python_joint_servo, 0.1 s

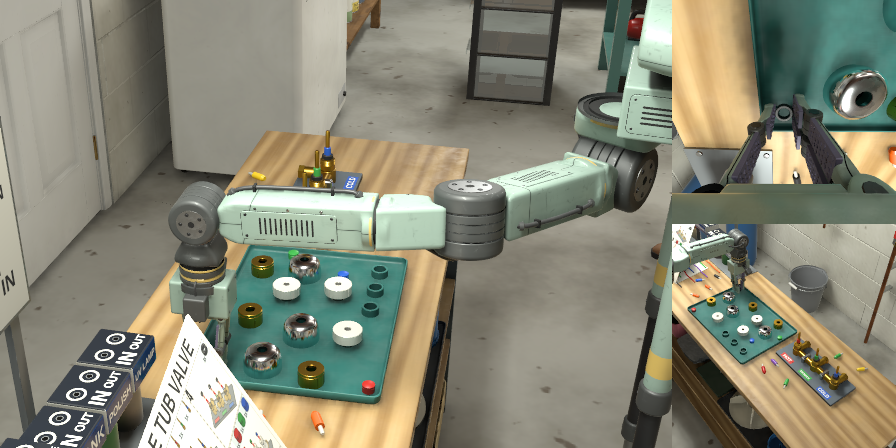R joints -68 98 97 60 -100 -87 -91, 743 407 25, 0 0 -100, -99 -16 0, 22. Torso joints 561. Camera 205 1430 869, 28 -84 -47, -95 -32 1
arm.servo_j([-1.190, 1.702, 1.702, 1.055, -1.747, -1.518, -1.581])
arm.gripper.move(0.022)
torso.move(0.561)

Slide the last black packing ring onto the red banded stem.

arm.servo_j([-1.189, 1.715, 1.705, 1.053, -1.760, -1.522, -1.579])
arm.gripper.move(0.016)
torso.move(0.560)
